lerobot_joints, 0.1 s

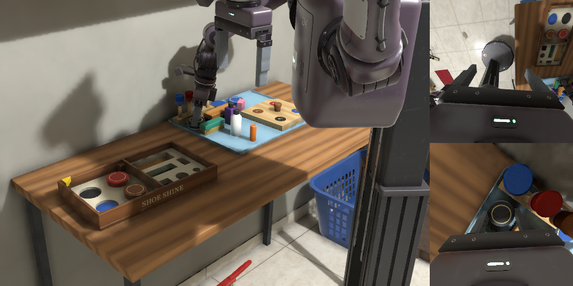R joints 78 98 -110 102 -46 -7 99, 346 -528 33, 20 -3 -98, -15 -99 0, 58. L joints 162 43 -107 136 -75 60 -145, 271 130 418, 0 0 -100, 52 -85 0, 110. Torso joints 764. Base. Camera 366 1067 734, -5 -89 -44, -100 5 1
{"right_j1.pos": 78.2, "right_j2.pos": 98.3, "right_j3.pos": -110.4, "right_j4.pos": 101.5, "right_j5.pos": -46.3, "right_j6.pos": -6.7, "right_j7.pos": 99.0, "right_grip.pos": 53, "left_j1.pos": 162.2, "left_j2.pos": 43.0, "left_j3.pos": -106.6, "left_j4.pos": 136.0, "left_j5.pos": -74.6, "left_j6.pos": 60.3, "left_j7.pos": -144.7, "left_grip.pos": 100, "t1.pos": 763.6, "forward.pos": 0.0, "left.pos": 0.0, "turn_left.pos": 0.0}

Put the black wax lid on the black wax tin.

{"right_j1.pos": 78.1, "right_j2.pos": 98.1, "right_j3.pos": -110.6, "right_j4.pos": 101.2, "right_j5.pos": -46.0, "right_j6.pos": -6.6, "right_j7.pos": 99.0, "right_grip.pos": 62, "left_j1.pos": 162.2, "left_j2.pos": 42.9, "left_j3.pos": -106.6, "left_j4.pos": 135.9, "left_j5.pos": -74.6, "left_j6.pos": 60.3, "left_j7.pos": -144.7, "left_grip.pos": 100, "t1.pos": 763.4, "forward.pos": 0.0, "left.pos": 0.0, "turn_left.pos": 0.0}
